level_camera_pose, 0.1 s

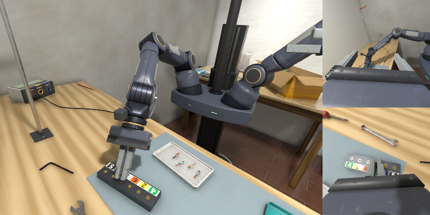R -81 359 313, -15 77 -62, -97 0 23, 6. L 338 16 421, -95 7 30, 30 32 90, 110. Camera 405, 3 45 89, 100 -7 0
R480590328485577438403500523006 L585504355405507530530532590110

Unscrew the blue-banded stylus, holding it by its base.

R479590328505577436400499491006
